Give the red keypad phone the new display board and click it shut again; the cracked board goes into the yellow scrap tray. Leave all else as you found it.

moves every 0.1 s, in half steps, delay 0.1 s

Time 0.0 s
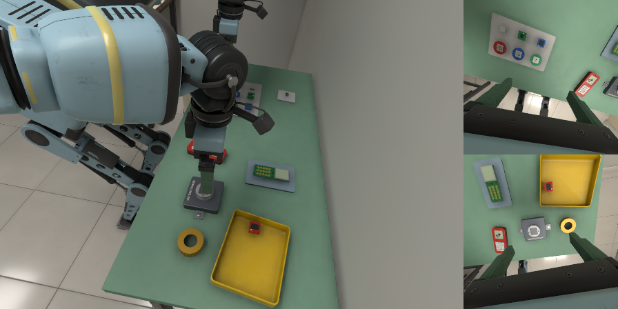C548 R496599328500600501492501400110e428532294 L503593428500600500492500400110e501554503

hold
B499501495
B497502483
B495504467
B493506453
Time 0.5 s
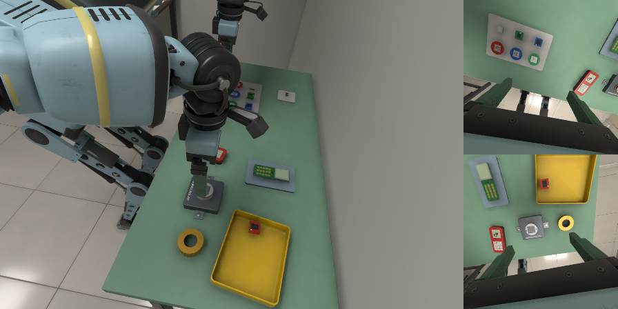C548 R492599326500600501489501401110e425532293 L502593425500600500489500401110e502554501

B491507442
B490508435
B490509432
B490509435
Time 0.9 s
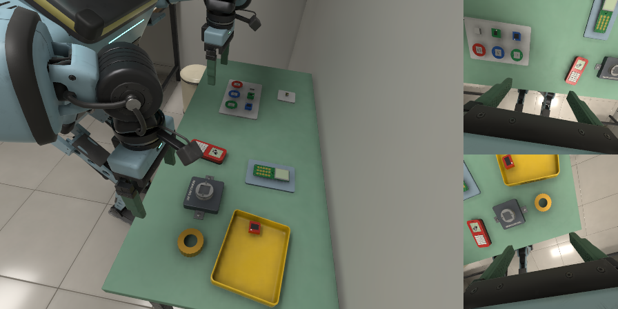C548 R467599313500600501471501404110e398532294 L495593409500600500471500404110e509554485

B491507442
B493506453
B495504466
B498502481
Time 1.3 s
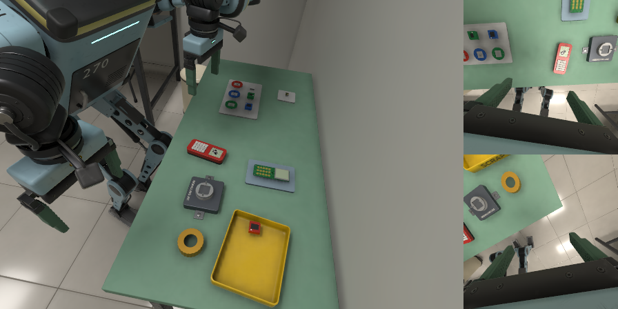C548 R443599307500600501455501411110e370532299 L487593396500600500455500410110e513554467

hold
hold
hold
hold
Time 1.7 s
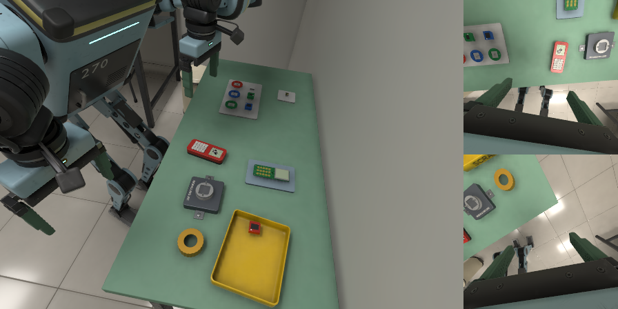C548 R441599306500600501453501412110e365532300 L486593394500600500454500411110e514554464

hold
R512502519500498493460 L504508495501500502460
R527506542501496484460 L509518488502498506460
R543510566502494476460 L516530478504496509460
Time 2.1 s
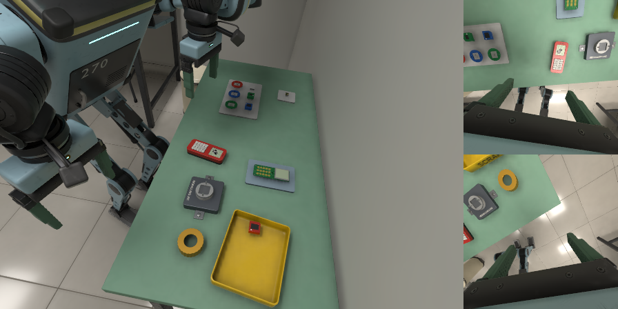C548 R444600310506600501455503411087e365532300 L487595393498600501454500411090e514555463

R554510580503492470460 L521540469507496512472
R557510587501490469460 L522548463507496515500
R559512591502492466460 L524550462507494515500
R558510589502492466460 L523548465507494515500
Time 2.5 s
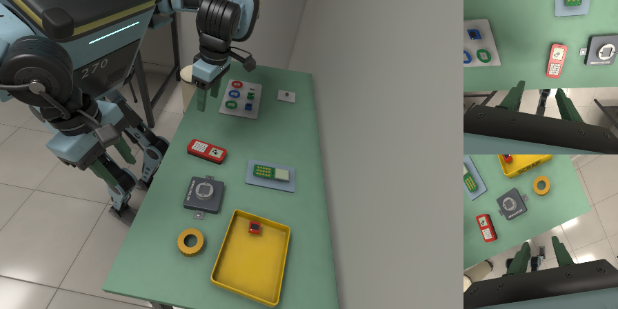C548 R454602326525597502461512409037e369530301 L491603387488599505457499410062e513560458

R559508591502490466470 L523550465507494515500
R559508591502490466500e562478515 L525550463507494515500
R559508591503492465500e568486513 L525548463507496515500
R556508590503492465500e576498510 L523548465505496514500
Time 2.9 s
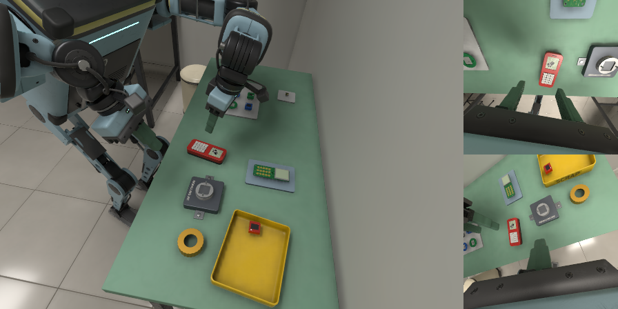C548 R467604346548588505471521407000e380524304 L497614379475596510461499408062e511568450

R556508593503490468500e586530497 L522550466507494512500
R556514586503490468500e591560488 L518548474504496509500
R553522573503492470500e591568491 L511544482502498506500
R539524548503496480500e567566492 L507532490
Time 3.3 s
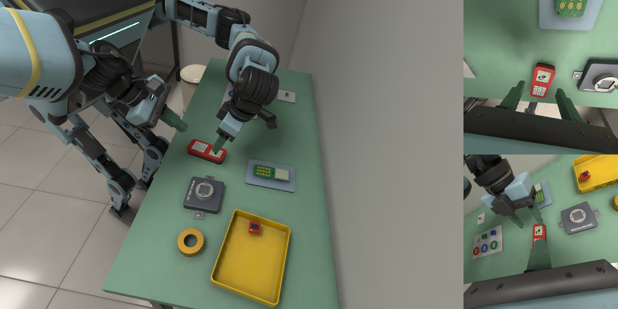C548 R479608365566574510483527405000e399529305 L501625372466593513464500407062e505574441

R524524525503498490500e537558489 L502520496501500502500
R510516507e516538491 L502508499
R503504500500500497500e504514495
L500500500
